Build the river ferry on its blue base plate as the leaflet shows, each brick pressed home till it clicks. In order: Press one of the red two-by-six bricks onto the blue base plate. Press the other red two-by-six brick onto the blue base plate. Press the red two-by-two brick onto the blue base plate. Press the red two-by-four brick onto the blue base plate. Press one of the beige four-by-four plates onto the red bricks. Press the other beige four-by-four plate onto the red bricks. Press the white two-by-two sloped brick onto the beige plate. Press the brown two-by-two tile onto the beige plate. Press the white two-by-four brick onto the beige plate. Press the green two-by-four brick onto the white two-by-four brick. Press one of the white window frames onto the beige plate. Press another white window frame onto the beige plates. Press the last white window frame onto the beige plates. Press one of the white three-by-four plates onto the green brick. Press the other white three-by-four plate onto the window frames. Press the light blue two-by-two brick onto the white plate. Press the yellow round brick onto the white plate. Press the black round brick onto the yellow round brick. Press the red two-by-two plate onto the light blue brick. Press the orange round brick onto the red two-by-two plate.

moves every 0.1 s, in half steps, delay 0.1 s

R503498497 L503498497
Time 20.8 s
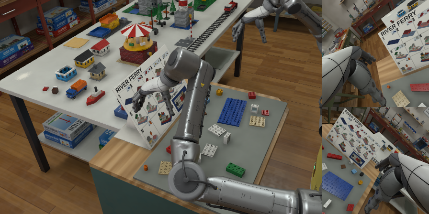C537 R584659566500600500407500536104t509490633i525612635m507613635r489613631e673667563 L484672472500600500593500465103t509510633i525388635m506387635r489387631e508676392

R501496496 L501496496
R501490496e500490500 L501490496e500492503
R501480496e500482500 L500482497e500484503
R503472497e500474500 L503474497e500476503
R503466497e500466500 L503466497e500468503
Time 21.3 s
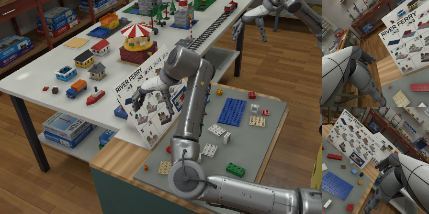C537 R584657566500600500407500536104t509490633i525612635m507613635r489613631e673665563 L484670472500600500593500465103t509510633i525388635m506387635r489387631e508674392

R503458497e500458500 L503458497e501460501
R501452496e500452500 L501452496e501454501
R501446496e500446497 L501446496e500450503
R501442496e500442497 L500442497e503448506
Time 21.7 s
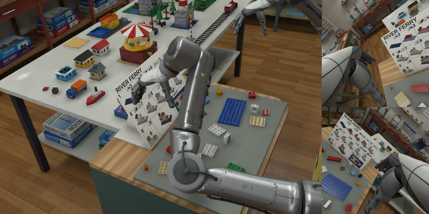C537 R584649566500600500407500536104t509490633i525612635m507613635r489613631e673657563 L484662472500600500593500465103t509510633i525388635m506387635r489387631e508666392

R503444497e500446497 L501446499e502450504
R501454499e500454500 L503454497e500456503
R501456499e500456500 L501456496e501458501
R501456496e500456500 L501458496e500460503
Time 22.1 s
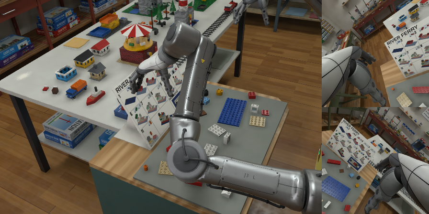C537 R584638566500600500407500536104t509490633i525612635m507613635r489613631e673647563 L484651472500600500594500465103t509510633i525388635m506387635r489387631e508656393

R501454496e500454500 L503456497e500458503
R501454496e500454500 L503454497e500456503
R503452497e500452500 L503452497e501452501
R503450497e500452500 L501450496e501452501
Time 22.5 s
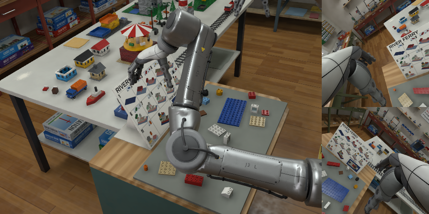C537 R584629566500600500407500536104t509490633i525612635m507613635r489613631e673637563 L484642472500600500593500465103t509510633i525388635m506387635r489387631e508647393

R503450497e501450499 L501450496e500452503
R501452496e501452499 L501454496e500456503
R501456496e500456500 L503458497e500458503
R501454496e500454500 L503454497e500456503
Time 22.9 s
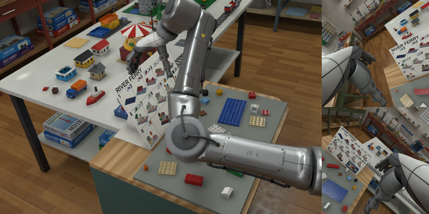C537 R584619567500600500407500536104t509490633i525612635m507613635r489613631e673628563 L484632472500600500594500465103t509510633i525388635m506387635r489387631e508637393

R503452497e500452500 L503450497e500454503
R503450497e500450500 L501450496e500452503
R503450497e500450500 L501452496e501454501
R501448496e501448499 L501450496e500452503
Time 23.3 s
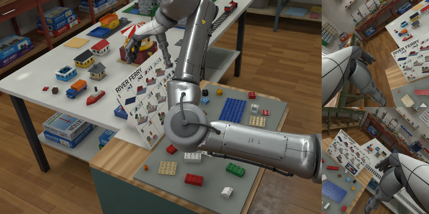C537 R584610567500600500407500536104t509490633i525612635m507613635r489613631e673618563 L484623472500600500593500465103t509510633i525388635m506387635r489387631e508627393

R501450496e500450500 L501450496e500452503
R503450494e500450500 L503450497e500452503
R503452494e500452500 L503454497e500454503
R503450497e500450500 L503450497e500452503
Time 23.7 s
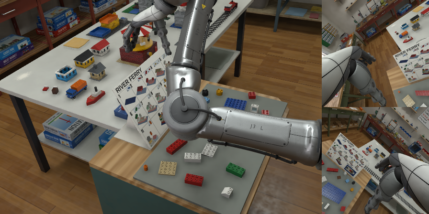C537 R584600566500600500407500536104t509490633i525612635m507613635r489613631e673608563 L484613472500600500594500465103t509510633i525388635m506387635r489387631e508617393

R503452497e500450500 L501452496e500454503
R501450496e501450499 L501450496e500452503
R501452496e500452500 L501454496e500454503
R501452496e500452500 L501452496e500454503
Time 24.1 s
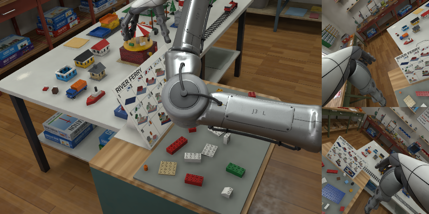C537 R584590566500600500407500536104t509490633i525612635m507613635r489613631e673598563 L484603472500600500593500465103t509510633i525388635m506387635r489387631e508608393

R503456497e500456500 L501456496e500458503
R503462497e500462500 L503462497e500462500
R501470496e501470501 L503472497e500470500
R501478496 L503478497e500480500
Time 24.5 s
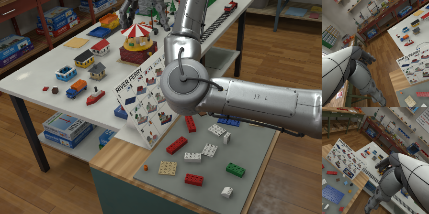C537 R584581567500600500407500536104t509490633i525612635m507613635r489613631e673590563 L484594472500600500594500465103t509510633i525388635m506387635r489387631e508599393

R503486494 L501486496
L501494496
hold
hold
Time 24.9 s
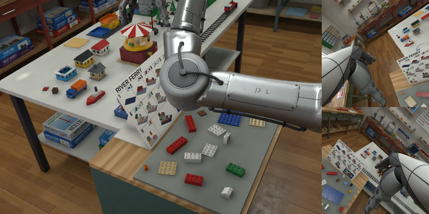C537 R584579566500600500407500536104t509490633i525612635m507613635r489613631e673587563 L484592472500600500594500465103t509510633i525388635m506387635r489387631e508596392

hold
B498507498
B495520495
B491534491
R500490479 B488546488
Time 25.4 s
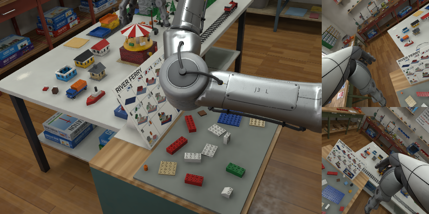C537 R585580565500600499407501536104t509490633i525612635m507613635r489613631e673587560 L484592472500600499593500464103t509510633i525388635m506387635r489387631e507596389

B486555487
B485559486
B485557486
B487551487
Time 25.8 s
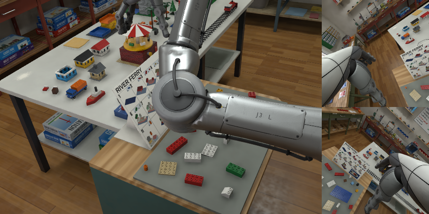C537 R587578542500600500408500539104t509490633i525612635m507613635r489613631e676586537 L484591452500600500592500461103t509510633i525388635m506387635r489387631e503596372

B490540489
B493527493
hold
hold
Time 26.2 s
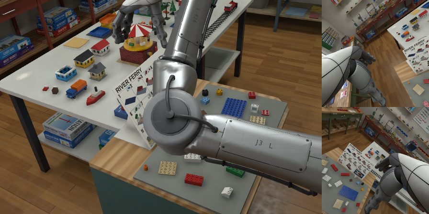C537 R589578526500600500409500542104t509490633i525612635m507613635r489613631e678587518 L483592439500600500591500458103t509510633i525388635m506387635r489387631e501596360

hold
hold
hold
hold
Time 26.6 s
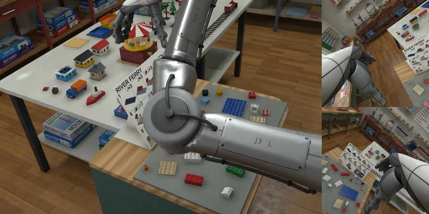C537 R590579528500600499409500542104t509490633i525612635m507613635r489613631e678587517 L483592441500600499591500458103t509510633i525388635m506387635r489387631e501596359

hold
hold
hold
hold
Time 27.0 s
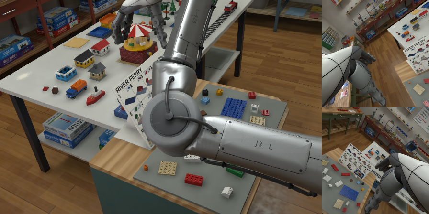C537 R589578526500600500409500542104t509490633i525612635m507613635r489613631e678587517 L483592439500600500591500458103t509510633i525388635m506387635r489387631e500596359

hold
hold
Rr500491501
Rr499460495
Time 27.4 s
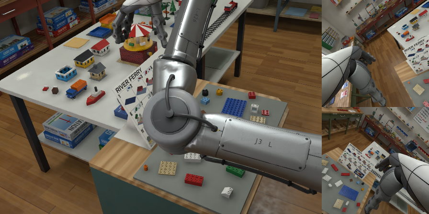C537 R590579527500600500409500542104t509490633i525612635m507613635r489613631e678587517 L483592440500600500591500458103t509510633i525388635m506387635r489387631e501596359

Ri501500500r500434467
Rr500444446
Rr502472451
Rr501495474
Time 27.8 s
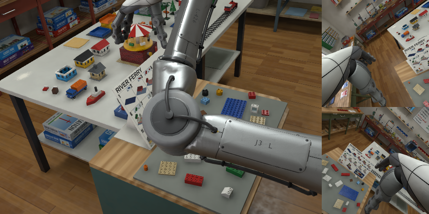C537 R589579527500600500409500542104t509490633i526612635m507613635r488548601e678587517 L483592440500600500591500458103t509510633i525388635m506387635r489387631e501596359

Rr501500490
Rr500501495
hold
Re491508505
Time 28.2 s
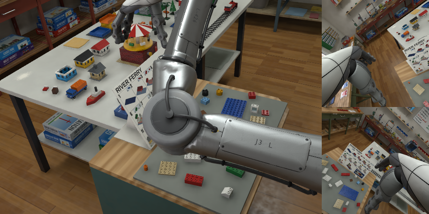C537 R590579527500600500409500542104t509490633i526612635m507613635r489543573e678587517 L483592440500600500591500458103t509510633i525388635m506387635r489387631e501596359

hold
Re483512509
R495504493500498500500
R487510490500494500500
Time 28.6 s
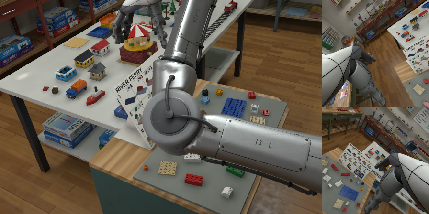C537 R590579527500600500409500543104t509490633i526612635m507613635r489544572e676589518 L483592440500600500591500458103t509510633i525388635m506387635r489387631e501596359

R478520485500490500500
R471526482500486500500
R457540477500482500500
R441554471502476501500
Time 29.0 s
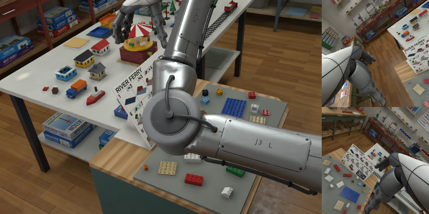C537 R585583525500600500407501536104t509490633i526612635m507613635r489544572e675590519 L483592440500600500591500458103t509510633i525388635m506387635r489387631e500596359

R429568467502470501500
R423576465499468502500
R420580463499468502500e476480504
R422582464499468504500e451524520
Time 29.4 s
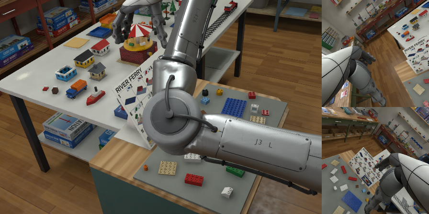C537 R571596519502600500401502517104t509490633i526612635m507613635r489544572e674586519 L483592440500600500591500458103t509510633i525388635m506387635r489387631e500596359

R422584464499466504500
R420590465499466504500
R420590465500468503500
R423590465500470503500
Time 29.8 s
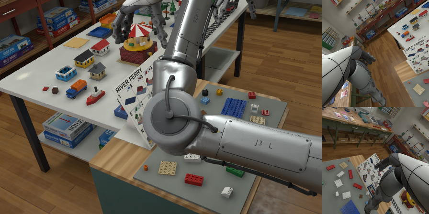C537 R554614513501600500400501494104t509490633i526612635m507613635r489544572e661595524 L483592440500600500591500458103t509510633i525388635m506387635r489387631e501596359

R427592463500470503500
R429594464500470503500
R430596466502470501500
R431598468502472501500
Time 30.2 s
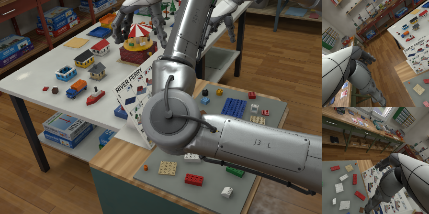C537 R539634506501600500404501472104t509490633i526612635m507613635r489544572e644612526 L483592440500600500591500458103t509510633i525388635m506387635r489387631e501596359

R432602470500474503500
R437602471500474503500
R439604470500474503500
R443606473502476501500
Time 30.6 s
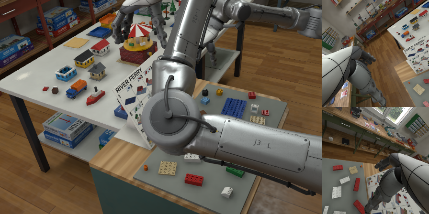C537 R525655501501600499411500454104t509490633i526612635m507613635r489544572e630627523 L483592440500600500591500458103t509510633i525388635m506387635r489387631e501596359

R447608474502478501500
R449610475502480501500
R455614477502482501500
R458616479502482501500
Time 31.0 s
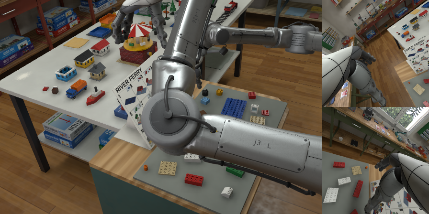C537 R513677496501600500420500440104t509490633i526612635m507613635r489544572e618639517 L483592440500600500591500458103t509510633i525388635m506387635r489387631e501596359

R465618483500486503500
R471620485500488503500
R480612487502492501500
R486600489502494501500
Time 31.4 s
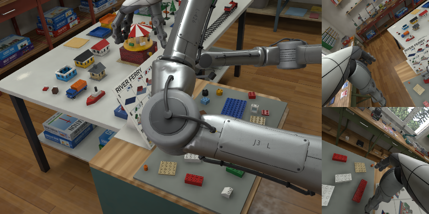C537 R505702493500600499427500431104t509490633i526612635m507613635r489544572e609650509 L483592440500600500591500458103t509510633i525388635m506387635r489387631e501596359

R495576493
R498556496502498501500
R500534497
R501522498
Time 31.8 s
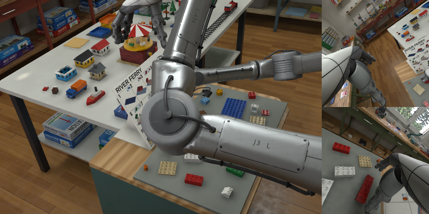C537 R503719492500600499430500429104t509490633i526612635m507613635r489544572e604656503 L483592440500600500591500458103t509510633i525388635m506387635r489387631e501596359

R502510497
hold
R501498496
hold
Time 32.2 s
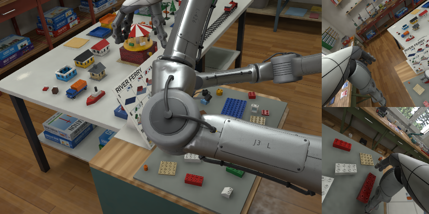C537 R503723492500600499430500429104t509490633i526612635m507613635r489544572e604657501 L483592440500600500591500458103t509510633i525388635m506387635r489387631e501596359

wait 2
R502496497
R504494495
hold
R501496496
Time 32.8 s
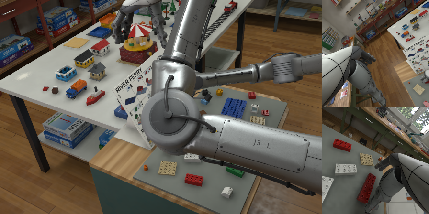C537 R503722491500600500430500429104t509490633i526612635m507613635r489544572e604657502 L483592440500600500591500458103t509510633i525388635m506387635r489387631e501596359

hold
hold
R498506496
R495516493502500501500
R495526493
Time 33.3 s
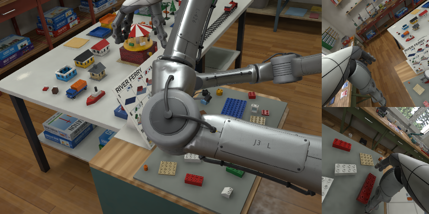C537 R502723491500600499430500429104t509490633i526612635m507613635r489544572e604658501 L483592440500600500591500458103t509510633i525388635m506387635r489387631e501596359

R497530495
R498528496
R501520498
R502514497
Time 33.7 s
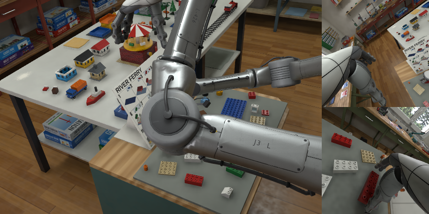C537 R501730491500600500430500429104t509490633i526612635m507613635r489544572e602660498 L483592440500600500591500458103t509510633i525388635m506387635r489387631e501596359

R502510497
R502508497
R502504497t501504501i500498501m500498500
R501502496t501507501i500494501m500495500
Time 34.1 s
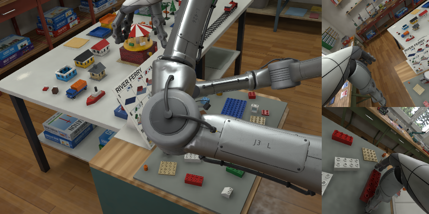C537 R501732491500600500430500429104t509490633i526612635m507613635r489544572e601661497 L483592440500600500591500458103t509510633i525388635m506387635r489387631e501596359

R500500497t502510500i500491500m500492500
Rt502510500i500492499m500490500
R501498498t500498500i500506498m500489500
Rt500505501i500502500m500499500
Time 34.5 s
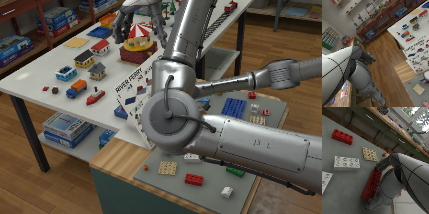C537 R501733491500600500430500429092t510497633i526605635m507605635r489544572e601661497 L483592440500600500591500458103t509510633i525388635m506387635r489387631e501596359

Rt501516502i499496502m500496501r500500497
Rt502528501i499488502m500494500
Rt501525501i499489502m500488500r500500497
R502496497t501523500m500486499r500500497
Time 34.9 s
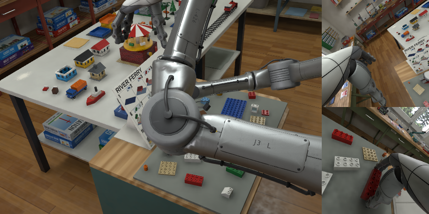C537 R501733491500600500430500429090t510500634i526607636m507606635r489544569e601661497 L483592440500600500591500458103t509510633i525388635m506387635r489387631e501596359

R504486498t500522501r500500497
R507476501500498500500t500522501m500486500r500500497
R518468509500496500500t500523500m500487500r500501497
R535468520501494498500t500523500r500501497
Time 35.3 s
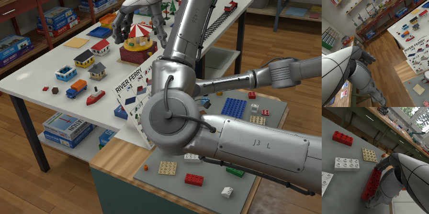C537 R502730491500600500430500428090t510499634i526606636m507605635r489544566e602660498 L483592440500600500591500458103t509510633i525388635m506387635r489387631e501596359

R559470541500492497500t500523500r500501497
R579474555498488496500t500523500r500501497e546474539
R595478567498486496500t500523500e555472540
R601484572498484496500t500523501r500501498e556472536
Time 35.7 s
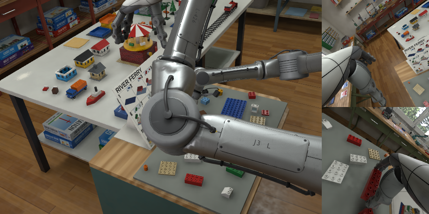C537 R515724501501600500435501424090t510499634i526606636m507606635r489546562e611657505 L483592440500600500591500458103t509510633i525388635m506387635r489387631e501596359

R606488573498482496500t500523501r500501499
R606490576499482494500t500523501
R606494576499484494500t500523500
R607498574498484493500t500523500i500491501
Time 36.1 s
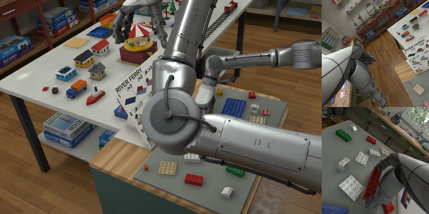C537 R536722517503600500445502416090t510499634i526606636m507605635r489547560e625651513 L483592440500600500591500458103t509510633i525388635m506387635r489387631e501596359

R607502574498484493500t500523500
R604504574499482494500t500523500
R598508570501484496500t500523501
R585510560501486496500t500523501
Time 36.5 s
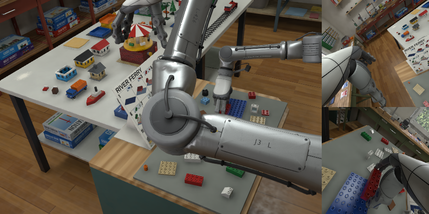C537 R558723533506600500456503410090t510499634i526606636m507606635r489547560e635647516 L483592440500600500591500458103t509510633i525388635m506387635r489387631e501596359

R567510545501490496500t500523501
R545512527500494497500t500523501
R524512514500496497500t500523500
R512512504t500523500
